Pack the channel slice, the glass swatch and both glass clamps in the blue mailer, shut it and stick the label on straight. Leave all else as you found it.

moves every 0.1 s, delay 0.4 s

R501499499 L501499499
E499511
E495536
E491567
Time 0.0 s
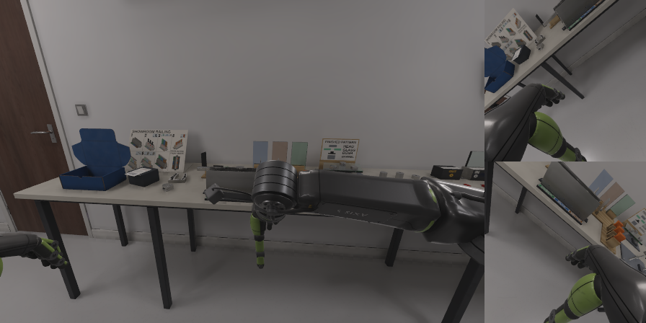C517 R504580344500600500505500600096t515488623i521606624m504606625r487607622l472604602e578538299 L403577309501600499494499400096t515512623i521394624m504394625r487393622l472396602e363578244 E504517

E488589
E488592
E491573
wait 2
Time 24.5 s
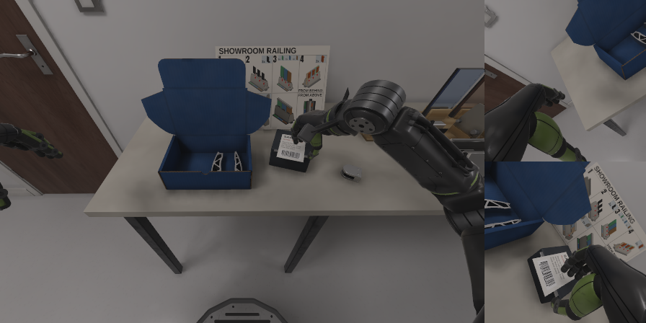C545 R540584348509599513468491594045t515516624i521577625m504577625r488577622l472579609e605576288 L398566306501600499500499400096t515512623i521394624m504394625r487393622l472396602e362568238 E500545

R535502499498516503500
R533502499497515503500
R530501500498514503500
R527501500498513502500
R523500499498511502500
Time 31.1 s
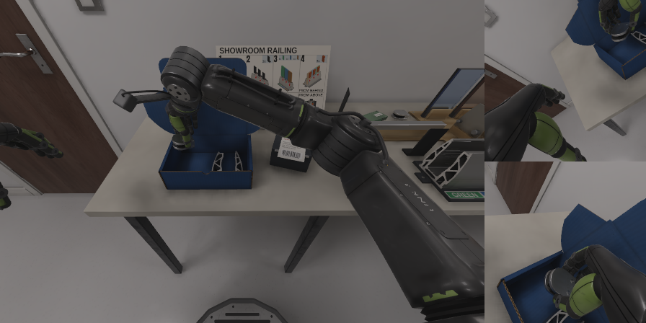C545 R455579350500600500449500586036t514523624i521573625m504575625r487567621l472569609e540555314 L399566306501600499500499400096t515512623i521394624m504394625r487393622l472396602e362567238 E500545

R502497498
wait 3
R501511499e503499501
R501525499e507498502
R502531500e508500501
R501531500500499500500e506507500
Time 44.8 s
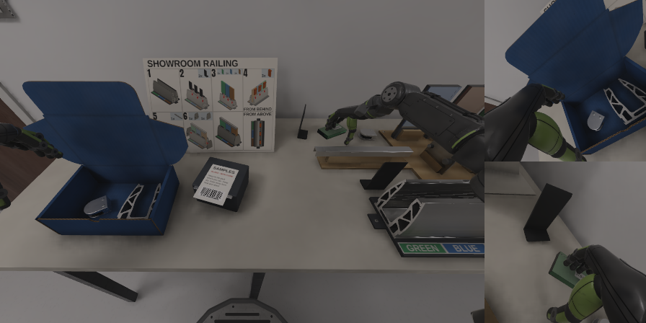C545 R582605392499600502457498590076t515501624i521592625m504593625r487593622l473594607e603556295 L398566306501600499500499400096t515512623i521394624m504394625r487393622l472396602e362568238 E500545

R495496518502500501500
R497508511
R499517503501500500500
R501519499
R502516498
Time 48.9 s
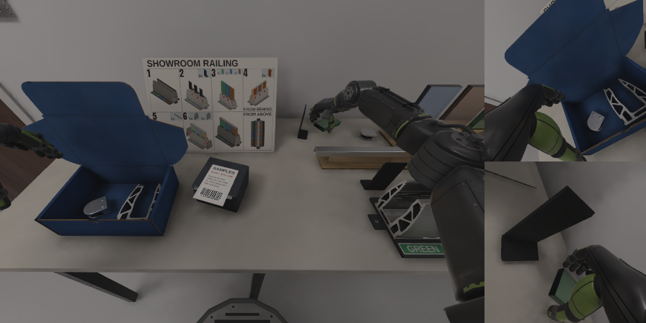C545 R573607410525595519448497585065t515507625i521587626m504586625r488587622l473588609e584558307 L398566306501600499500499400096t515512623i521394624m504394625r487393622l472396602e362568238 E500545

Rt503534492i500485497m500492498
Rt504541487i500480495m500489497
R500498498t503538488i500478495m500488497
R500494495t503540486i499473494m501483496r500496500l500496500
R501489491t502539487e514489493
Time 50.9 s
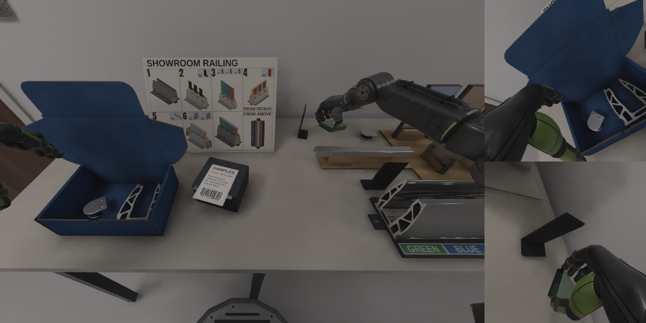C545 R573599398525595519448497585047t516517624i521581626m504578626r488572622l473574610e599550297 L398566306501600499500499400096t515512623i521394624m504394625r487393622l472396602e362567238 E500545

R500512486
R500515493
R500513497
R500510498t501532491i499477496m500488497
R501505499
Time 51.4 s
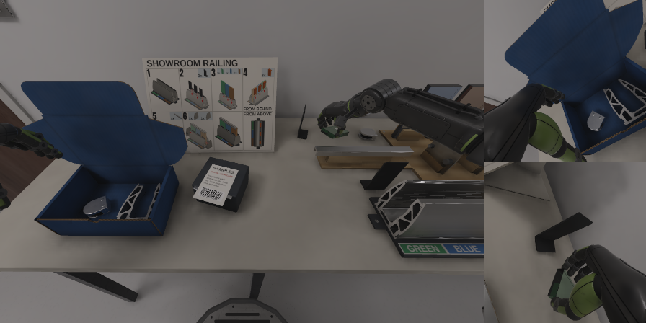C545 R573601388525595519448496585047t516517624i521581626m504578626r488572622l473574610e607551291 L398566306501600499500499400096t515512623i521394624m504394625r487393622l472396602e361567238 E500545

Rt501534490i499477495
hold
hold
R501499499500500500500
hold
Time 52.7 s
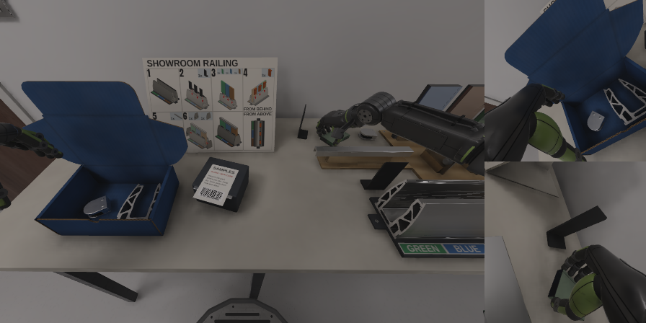C545 R573607388525595520448496585048t515516625i521581626m504578624r488572622l473574610e607553290 L398566306501600499500499400096t515512623i521394624m504394625r487393622l472396602e362567238 E500545

Rt500487500i500509500m500514501
Rt500495500i500502500m500505501l500508498
Rl500503499
hold
R503499501498500502500
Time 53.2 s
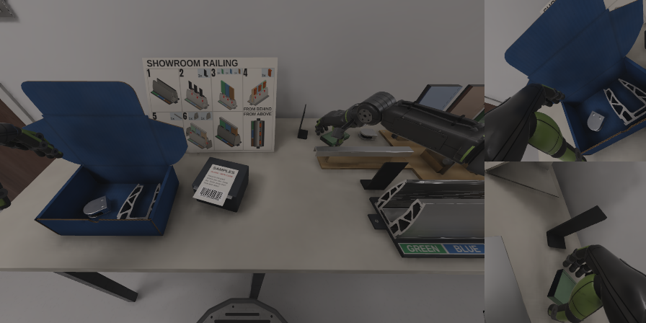C545 R573607388525595520448496585080t515500624i521595625m504595625r487590622l472591608e607553290 L398566306501600499500499400096t515512623i521394624m504394625r487393622l472396602e362567238 E500545

R509499504494500507500
R514498507492500511500
R516499508491500512500
R514500507491500511500
R512501506492500510500
R509500505495500508500
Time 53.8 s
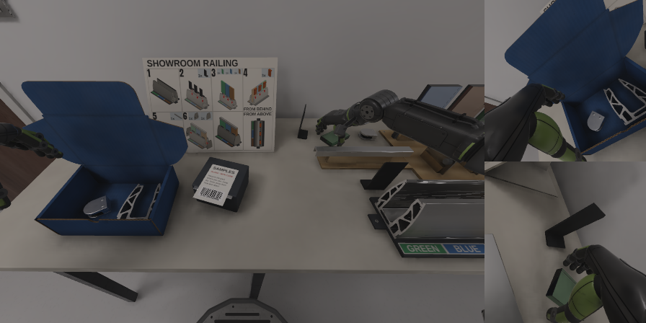C545 R575607389518597514448498585077t515501624i521592625m504593626r487593622l472594607e606554292 L398566306501600499500499400096t515512623i521394624m504394625r487393622l472396602e362567238 E500545

R504500502498500504500
hold
hold
Rt500505500i500497500m500497500r500497500l500495502
R501499499t500513500i500488500m500488500r500489500l500483502
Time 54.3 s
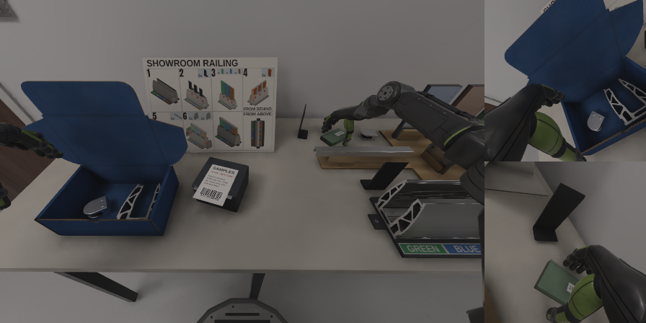C545 R581607392500600500448500585076t515501624i521592625m504593626r487593622l472594607e599557298 L398566306501600499500499400096t515512623i521394624m504394625r487393622l472396602e362567238 E500545

Rt500513500i500488500r500489500
Rt500512500i500488500m500488500r500489500l500489500
Rt500502500i500499500m500496500l500501499
Rt500511499i499495499m500499499
Rt502528494i499488498m501496498r500496499
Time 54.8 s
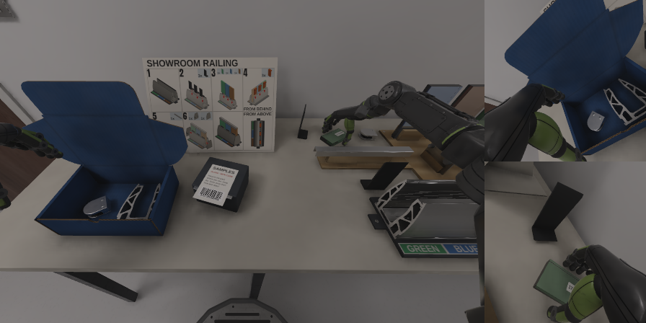C545 R581607392500600500448500585061t515509624i521585626m504586626r487586622l473582610e599557297 L398566306501600499500499400096t515512623i521394624m504394625r487393622l472396602e362567238 E500545

Rt503541487i499480496m501491497r500495499
R500497499t502539488i500479496r500494499
R500485499t502541487i500474495m500486497l500495500
R499469498
R492457492500497500500
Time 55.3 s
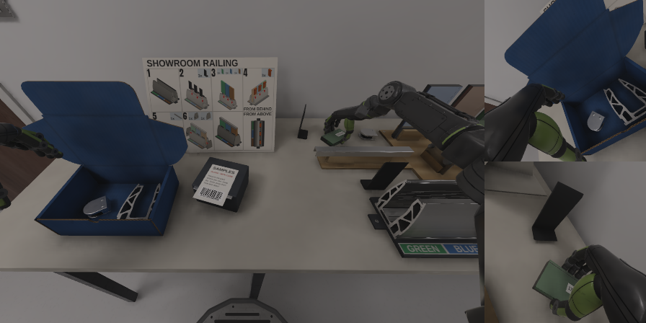C545 R581607392500600500448500585050t516516624i521580625m504581625r487580622l472580609e599557297 L398566306501600499500499400096t515512623i521394624m504394625r487393622l472396602e361567238 E500545

R484455483500492500500t502541486r501494499e508479492
R475464474500490500500
R468478467500491500500t501540487i499476495
R464489463500491500500
R462494462500491501500
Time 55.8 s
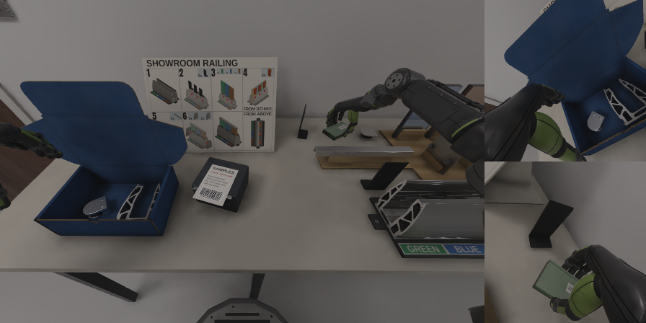C545 R578594389500600500445500583048t516516624i521580625m504580625r487579622l472575609e601550295 L398566306501600499500499400096t515512623i521394624m504394625r487393622l472396602e361567238 E500545

R461495461499492501500t501539488i500477496m501488498e511496487
R462495461499492500500e509494488
R462496461500492500500
R461496462500492501500t501537488i500478495r500495499
R462496462499492501500t500537489m500489498
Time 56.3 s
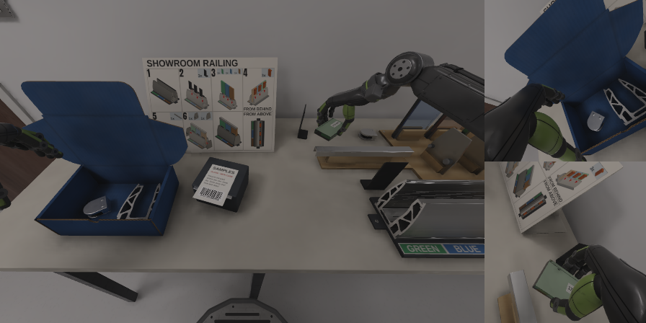C545 R560586371500600501431500572048t516516624i520579625m504579625r488579622l472575609e610547287 L398566306501600499500499400096t515512623i521394624m504394625r487393622l472396602e361567238 E500545

R462495462499492501500t500536489
R461495463500492500500i500479496
R460495465500492500500e493491507
R459495466500492501500
R458495467499492501500
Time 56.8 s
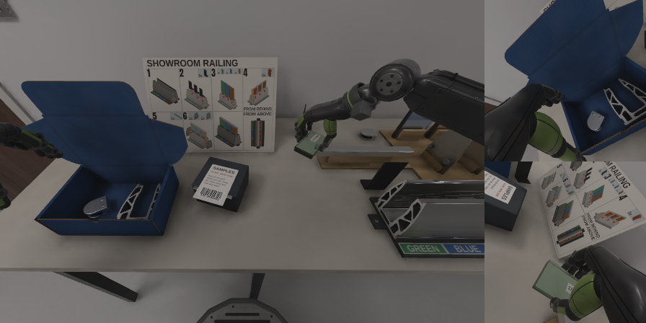C545 R539584350500600500421500561049t516516624i521579625m504580626r487579622l472575609e612546284 L398566306501600499500499400096t515512623i521394624m504394625r487393622l472396602e362567238 E500545

R457494469500492500500
R456494471500492500500
R455494471500492500500t501535490i499480496e473487522
R455494472500492500500e469486522
R454494475500492501500e465487522
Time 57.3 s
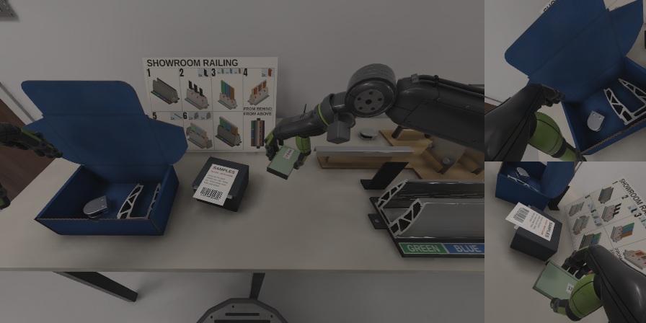C545 R516582331500600500412500548049t515516624i522579625m504580626r487580622l472575609e605542291 L398566306501600499500499400096t515512623i521394624m504394625r487393622l472396602e362567238 E500545

R453495477500492501500e460489522
R451495482500492501500e456490521
R450496486500491500500e453492519
R449496491500491500500e449496517
R448497495500492501500e448499514
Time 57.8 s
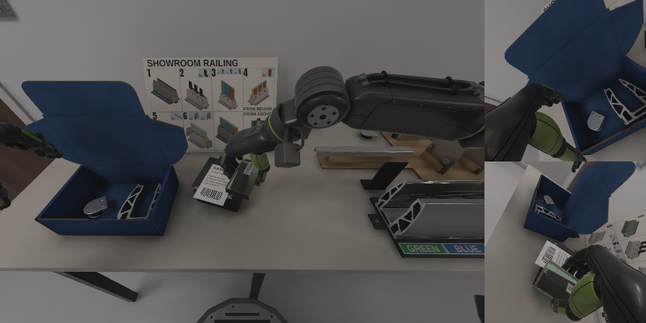C545 R490580316500600500406500534049t515516624i521579625m504580626r487580622l472575609e587535303 L398566306501600499500499400096t515512623i521394624m504394625r487393622l472396602e362567238 E500545

R448498500500492501500e448501510
R449498504500492501500
R451499506500493501500
R453499506501493501500
R458499506501493501500
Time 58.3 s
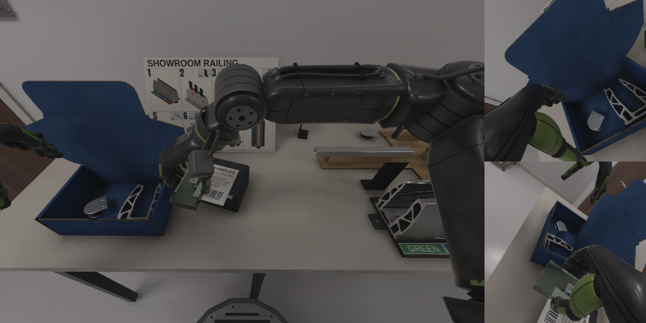C545 R461579310501600500402501518049t515516624i521579625m504580626r487580622l472575609e559533312 L398566306501600499500499400096t515512623i521394624m504394625r487393622l472396602e362567238 E500545

R463498505501494500500e459504494
R468499504501496500500e464500492
R473499504501496501500e469497491
R484498503e481497493
R495497501e492498497
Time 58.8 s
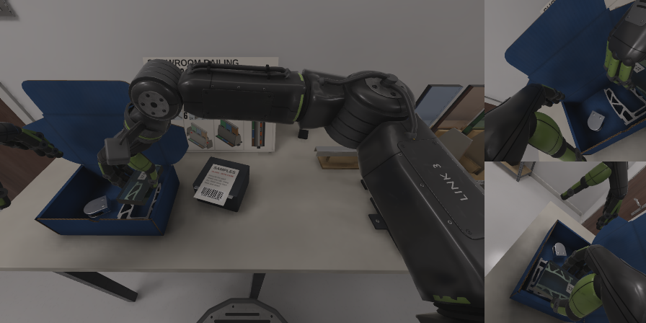C545 R435579313500600499400500504049t515516624i521579625m504580626r487580622l472575609e533537311 L399566306501600499500499400096t515512623i521394624m504394625r487393622l472396602e362567238 E500545

Re498499499
hold
R502499499
R501507499
R501518499
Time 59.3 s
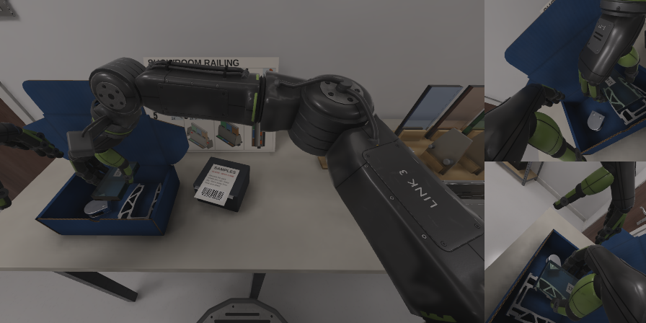C545 R425579315500600500400500500049t515516624i521579625m504580626r487580622l472575609e525536309 L399566306501600499500499400096t515512623i521394624m504394625r487393622l472396602e362567238 E500545

R501525499
R501527500
R501525499e498510501
R501522499
R501518499
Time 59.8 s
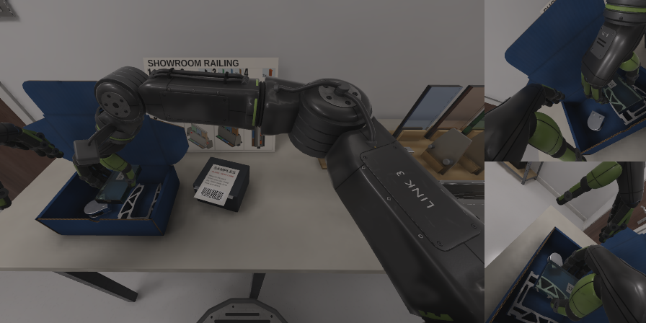C545 R425585315500600500400500500049t515516624i521579625m504580626r487580622l472575609e525540310 L399566306501600499500499400096t515512623i521394624m504394625r487393622l472396602e362567238 E500545

R501515499
R501512499e499514501
R501509499e498516501
R501504499
hold
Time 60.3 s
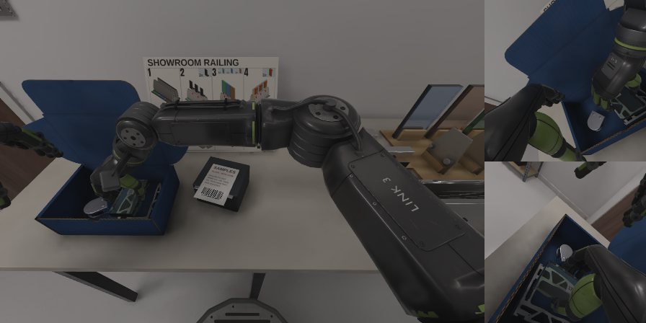C545 R425598315500600500400500500049t515516624i521579625m504580626r487580622l472575609e525546311 L399566306501600499500499400096t515512623i521394624m504394625r487393622l472396602e362567238 E500545

hold
hold
R501500499t500522496i500488499m500493499r501497500
Rt500504500i500498500m500499500r500499500
Rt500498500i500502500m500502500r500502500l500502500
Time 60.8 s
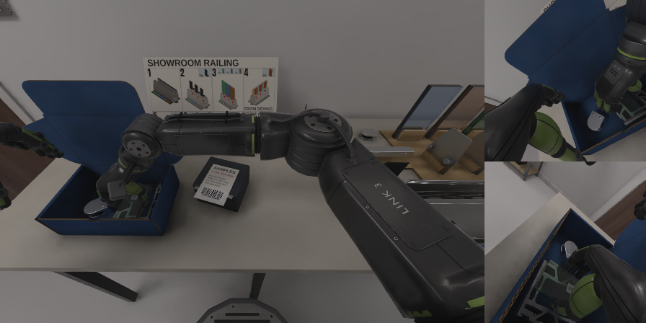C545 R425601315500600500400500500049t515515624i521579625m504580626r487580622l472575609e525550311 L399566306501600499500499400096t515512623i521394624m504394625r487393622l472396602e362567238 E500545

Rt500497500i500504500m500504500r500504500l500504500
Rt500491499i500508500m500508500r500508500l500511500
R501499500t500486499i500513499m500512499r500511500l501513500
Rt500491500i500507500m500506500r500506500
Rt500497500i500502500m500502500
Ri500498500l500502499
Rt500502500
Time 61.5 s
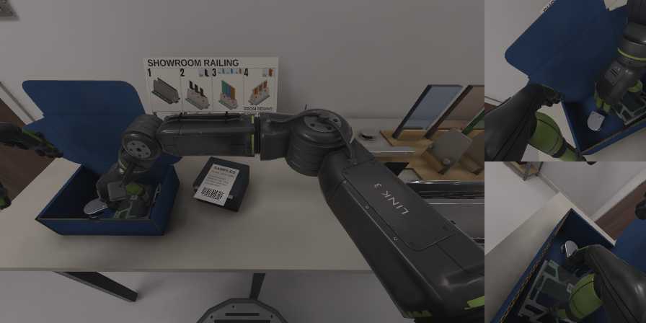C545 R425602315500600500400500500067t515506624i521588626m504588626r487588622l472586609e525550311 L399566306501600499500499400096t515512623i521394624m504394625r487393622l472396602e362567238 E500545

R501492499
R500477499
R502463499500501500500
R509454499500503500500
R520453498500506500500e517469500
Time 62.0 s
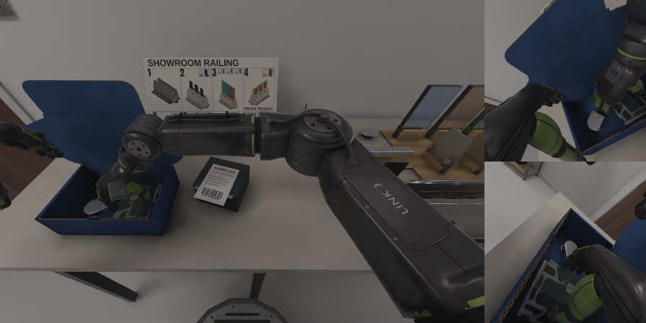C545 R425600315500600500400500500072t515503624i521590625m504590626r487590622l473591608e525549311 L399566306501600499500499400096t515512623i521394624m504394625r487393622l472396602e362567238 E500545

R532459497500511500500e530467501
R542470497500514500500e540471501
R550483497500513500500e547478500
R553493496499512500500e549484498
R553498496499511500500
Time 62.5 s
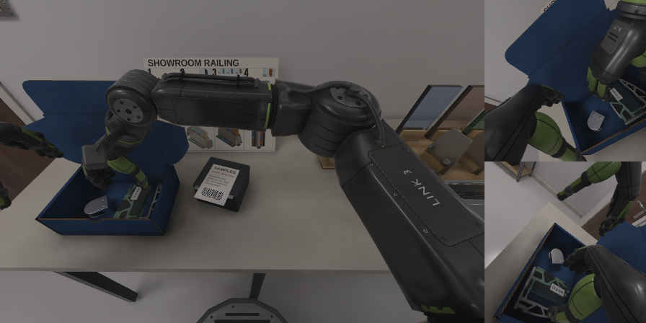C545 R433579314500600501400500510072t515503624i521590625m504590626r487590622l473592608e534536311 L399566306501600499500499400096t515512623i521394624m504394625r487393622l472396602e362567238 E500545

R554500496500511500500
R554500497500511499500
R554500499499511499500
R554501502499511499500e548499484
R554501506500511499500e547499480
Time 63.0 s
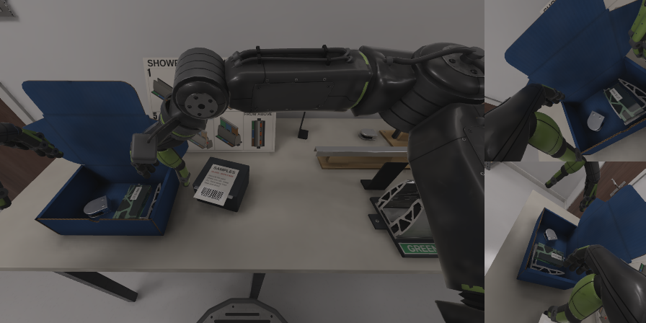C545 R461574313499600501406499533072t515503624i521590625m504590626r487590622l473592608e562527309 L399566306501600499500499400096t515512623i521394624m504394625r487393622l472396602e362567238 E500545

R553501509500511500500e546504478
R552501511499511500500e544508476
R552501514499511499500
R551502517500511499500
R550502518500511500500
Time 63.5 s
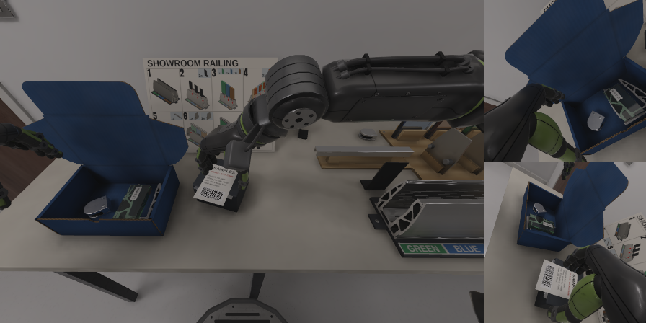C545 R490575315499600501415499553072t515503624i521590625m504590626r487590622l473592608e589528300 L398566306501600499500499400096t515512623i521394624m504394625r487393622l472396602e362567238 E500545

R551502518500511499500
R551502519500511499500
R550502520500511500500e523511472
R549502520500511500500e520510473
R549501522500512500500e516509476
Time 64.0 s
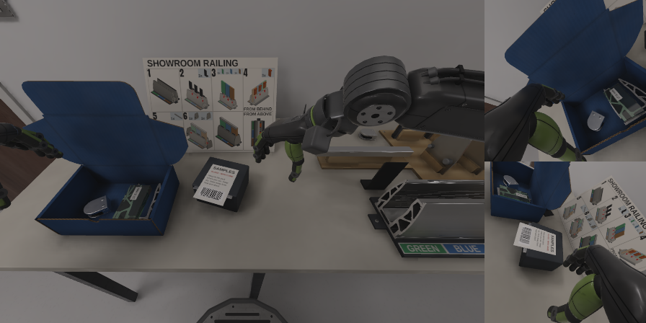C545 R518576324500600500428499570072t515503624i521590625m504590626r487590622l473592608e609536285 L398566306501600499500499400096t515512623i521394624m504394625r487393622l472396602e362567238 E500545

R548502524500512499500e512508481
R547503526500511499500e509507485
R545504529500511500500
R543504531500511500500
R542504533500511499500
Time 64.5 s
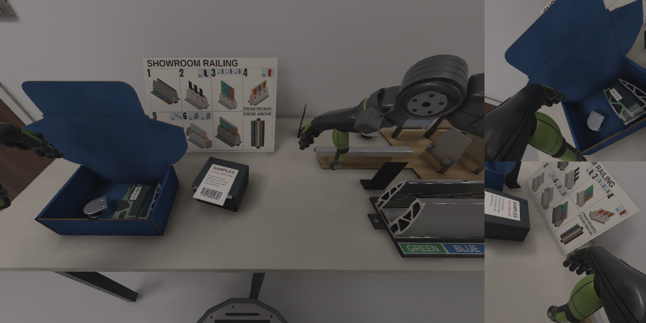C545 R545577336499600500445500584072t515503624i521590625m504590626r487590622l473592608e620541271 L398566306501600499500499400096t515512623i521394624m504394625r487393622l472396602e361567238 E500545

R541504535500511499500
R539504536501512500500
R539504536501512500500
R539503536501511499500e492497515
R539504536501511499500e490496518
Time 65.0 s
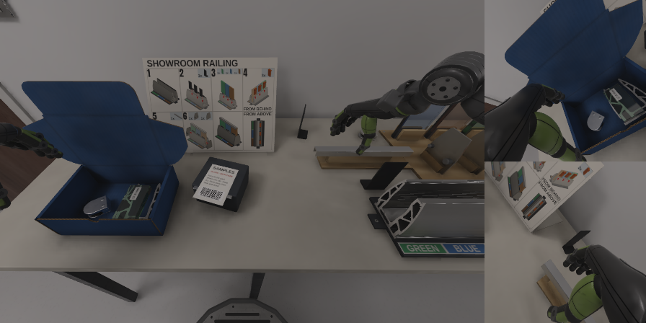C545 R569580354500600499464501593072t515503624i521590625m504590626r487590622l473592608e621544270 L398566306501600499500499400096t515512623i521394624m504394625r487393622l472396602e361567238 E500545

R538504536501511499500e488497520
R537504535500511500500
R536503534500510500500
R533503532501510499500
R529503528501509499500
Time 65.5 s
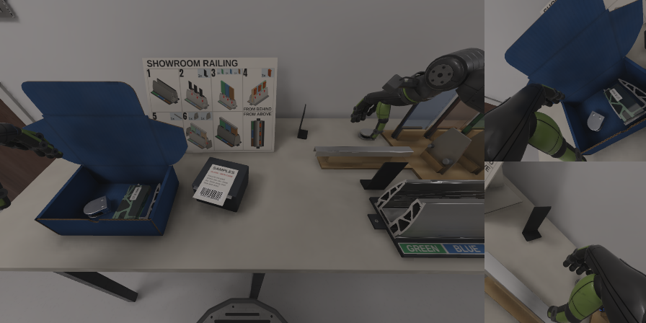C545 R591582374500600500485500599072t515503624i521590625m504590626r487590622l473592608e616544278 L398566306501600499500499400096t515512623i521394624m504394625r487393622l472396602e361567238 E500545

R526501525501508499500
R523500522501507500500
R517501517501505500500
hold
R501499502
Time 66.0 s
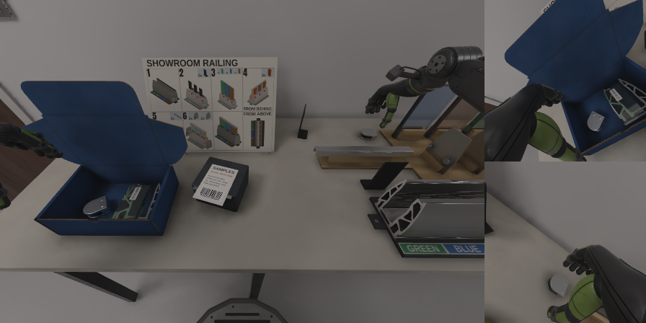C545 R609585391500600499503501600072t515503624i521590625m504590626r487590622l473592608e605544292 L398566306501600499500499400096t515512623i521394624m504394625r487393622l472396602e361567238 E500545

hold
R500498499
hold
R500499499t500504500i500496500m500497499r500497500l500497501
R501509500500499500500t500508500m500498499
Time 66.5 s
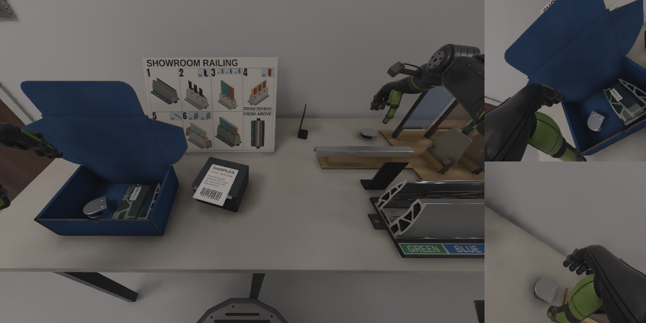C545 R613585395500600500507500600072t515503624i521590625m504590626r487590622l473592608e598545298 L398566306501600499500499400096t515512623i521394624m504394625r487393622l472396602e361567238 E500545

R502522501500498500500t500503500m500498500r500498500
R502529501500497500500m500498500r500499500
R501530501
R501526500m500499500
R500522499
R500517499
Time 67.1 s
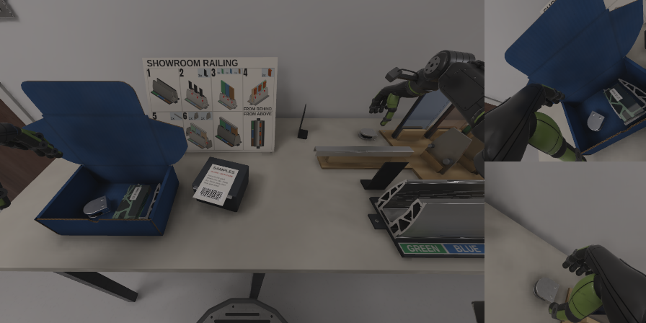C545 R614592396500600500505500600063t515509624i521586625m504588625r487588622l473589609e598550298 L398566306501600499500499400096t515512623i521394624m504394625r487393622l472396602e361567238 E500545

R500513499
R500508499
hold
hold
hold
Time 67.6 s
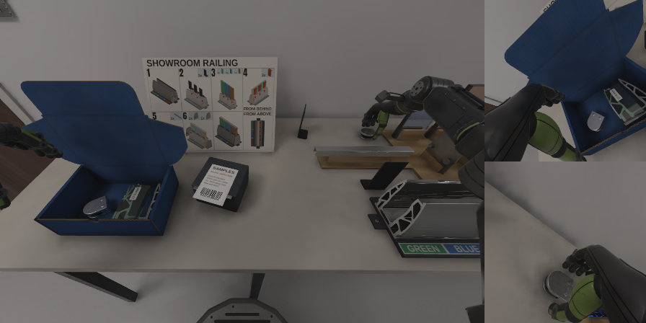C545 R614605396500600500504500600064t515507624i521586625m504587625r487587622l473589609e598556298 L398566306501600499500499400096t515512623i521394624m504394625r487393622l472396602e361567238 E500545

hold
Rt500510500i500490500m500491500r500491500l500490500
Rt500513500i500487500m500488500r500488500l500487500
Rt500512500i500488500m500488500r500488500l500489500
Rt500510500i500492500m500488500r500488500l500490500
Rt500505500i500499500m500499500r500494500l500496500
Rt501517496i500492498m500498498r500497499
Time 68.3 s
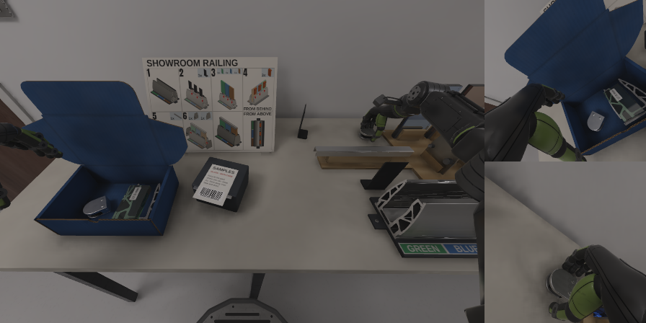C545 R614606396500600500504500600049t515515624i521578625m504580625r487580622l473580609e598556298 L398566306501600499500499400096t515512623i521394624m504394625r487393622l472396602e361567238 E500545

Rt502533489i499484496m501495497r500496499
Rt503540485i499479494m501490497r501494498
R500493499t503537486i499478494
R499479498t502538485i500475493m500487497l500497500e503487498 Le500500500
R494466496m500486497
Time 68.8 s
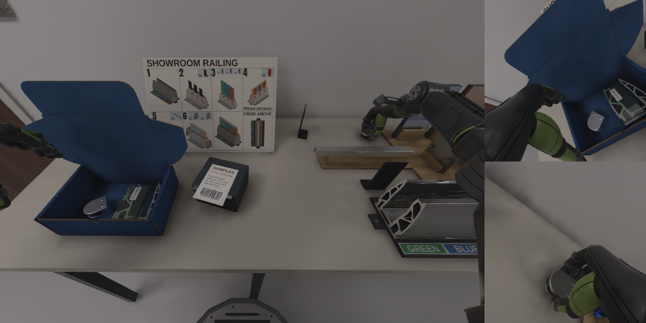C545 R614606396500600500504500600038t516521624i521574625m504575625r487573622l473573609e598556298 L398566306501600499500499400096t515512623i521394624m504394625r487393622l472396602e361567238 E500545

R484458491m500487497
R473460486i499478494
R465465482
R464469478
R471468475t500539485e514482480
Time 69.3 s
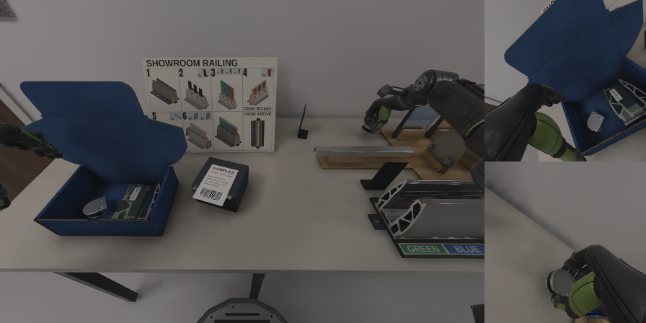C545 R610595394500600500504500600036t518522624i521572625m504573625r487572621l473570609e602549295 L398566306501600499500499400096t515512623i521394624m504394625r487393622l472396602e361567238 E500545

R482464472
R497462470
R511463471
R523468475t499539484m501488497
R529474480
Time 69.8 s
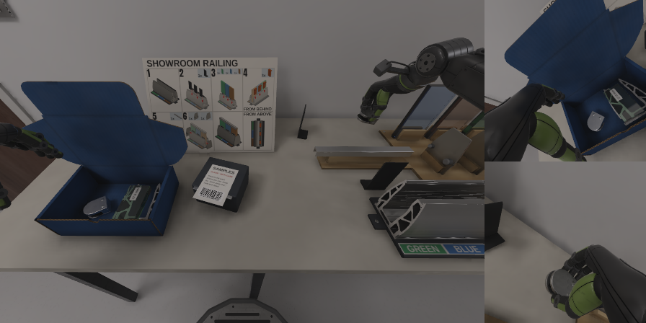C545 R595577382500600500504500600036t517522624i521572625m503573625r488572621l473570609e611540284 L398566306501600499500499400096t515512623i521394624m504394625r487393622l472396602e362568238 E500545

R529479484
R526482486
R523484488
R517487490
R508493495
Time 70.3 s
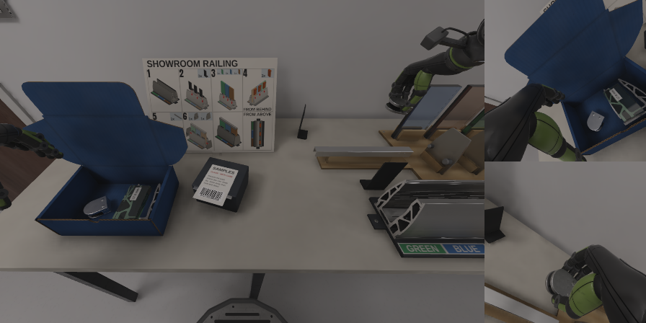C545 R606561370500600500504500600036t516522624i521572625m504573625r487573621l473570609e616538274 L398566306501600499500499400096t515512623i521394624m504394625r487393622l472396602e361568238 E500545

hold
R499498500
hold
R500498499
hold
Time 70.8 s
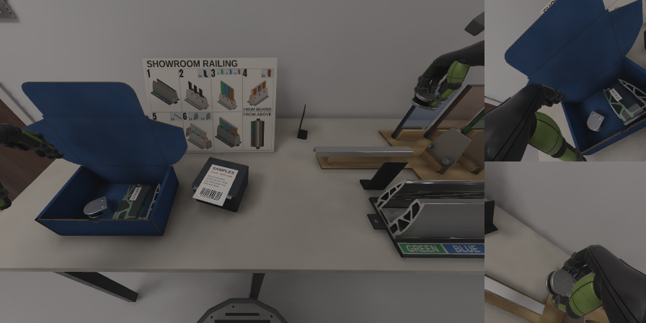C545 R614557366500600500504500600036t516522624i521572625m504574625r487573621l473570609e618537272 L398566306501600499500499400096t515512623i521394624m504394625r487393622l472396602e361568238 E500545

B498503500
B492510500
Rt499539484 B486519500
B480527499
B474535499
B469541499
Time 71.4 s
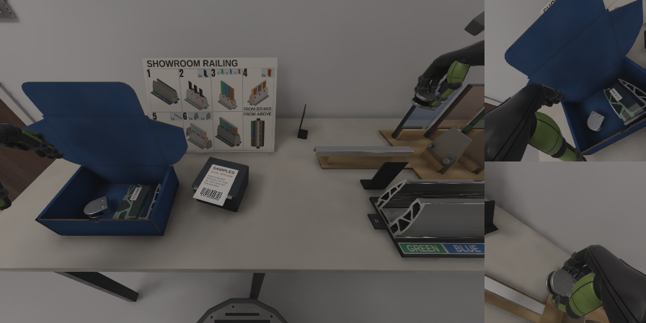C545 R614558366499600499504501600036t516522624i521572625m504574625r487573621l473570609e617537271 L398566306500600499500499400096t515512623i521394624m504394625r487393622l472396602e360568237 E500545

B466545499
B463549499
B461552499
B460552499
B461551499
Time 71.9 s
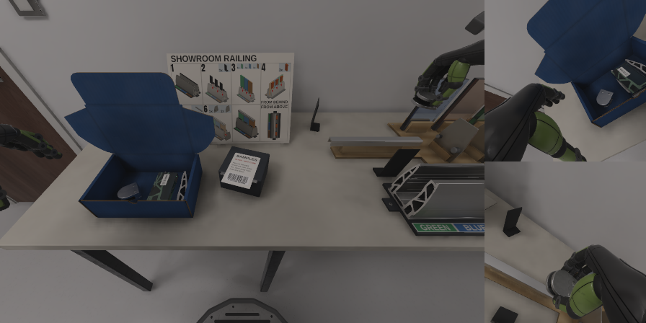C545 R614557366500600500504500600036t514522624i521572625m504574625r487573622l473570609e618537272 L398566306501600499500499400096t515512623i521394624m504394625r487393622l472396602e361568238 E500545

B462550499
B465547499
B468542499
Rt502539484 B473537499
B478530499
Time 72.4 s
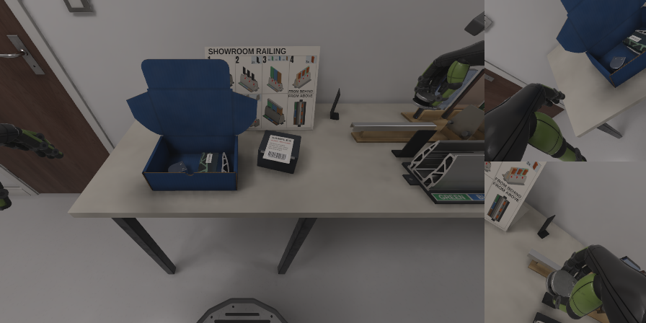C545 R614557366500600500504500600036t514521624i521572625m504574625r487573622l473570609e618537272 L398566306501600499500499400096t515512623i521394624m504394625r487393622l472396602e362568239 E500545

B483522499
B489514500
B495506500
hold
hold
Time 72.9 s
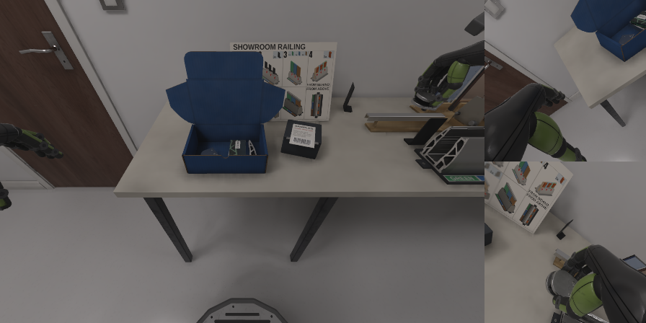C545 R614556366500600500504500600036t514521624i521572625m504574625r487573622l473570609e619537272 L398567306501600499500499400096t515512623i521394624m504394625r487393622l472396602e362568239 E500545

hold
hold
hold
Rt503539484i500480494r500494499
hold
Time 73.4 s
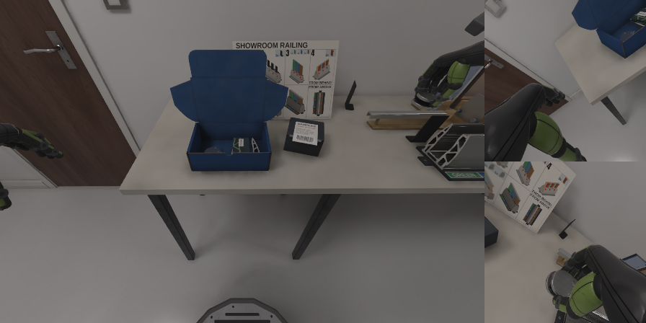C545 R614557366500600500504500600036t514521624i521572625m504574625r487573622l473570609e617537272 L398566306500600499500499400096t515512623i521394624m504394625r487393622l472396602e361568238 E500545

hold
R485501500500498500500
R468503500500496500500
R456504500500495500500
R450505500500495500500
